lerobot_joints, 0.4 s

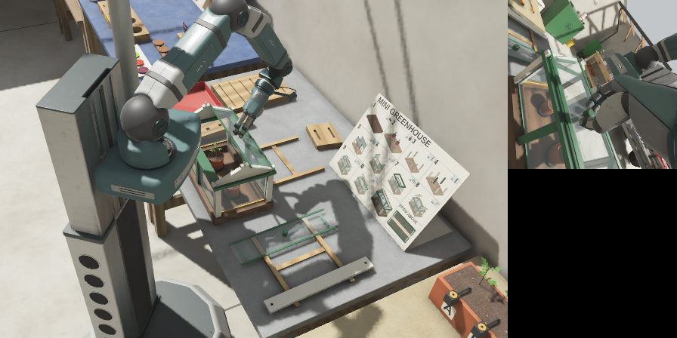R joints -64 54 89 94 162, 223 327 200, -32 -24 -91, -18 -93 31, 23, tips 15 27 125, 22 65 126, 4 65 126. Torso joints 768. Base. Camera 521 -921 1233, -15 72 -68, 97 24 5
{"j1.pos": -64.1, "j2.pos": 54.2, "j3.pos": 88.8, "j4.pos": 94.0, "j5.pos": 161.9, "grip.pos": 24, "thumb_x.pos": 15.5, "thumb_y.pos": 26.9, "thumb_z.pos": 124.6, "index_x.pos": 21.6, "index_y.pos": 64.8, "index_z.pos": 125.8, "middle_x.pos": 3.8, "middle_y.pos": 65.3, "middle_z.pos": 126.2, "t1.pos": 768.4, "forward.pos": 0.0, "left.pos": 0.0, "turn_left.pos": 0.0}

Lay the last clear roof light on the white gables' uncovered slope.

{"j1.pos": -64.0, "j2.pos": 54.0, "j3.pos": 88.6, "j4.pos": 94.4, "j5.pos": 161.9, "grip.pos": 34, "thumb_x.pos": 15.5, "thumb_y.pos": 22.5, "thumb_z.pos": 124.5, "index_x.pos": 21.1, "index_y.pos": 70.7, "index_z.pos": 125.3, "middle_x.pos": 3.9, "middle_y.pos": 71.1, "middle_z.pos": 125.4, "t1.pos": 768.5, "forward.pos": 0.0, "left.pos": 0.0, "turn_left.pos": 0.0}
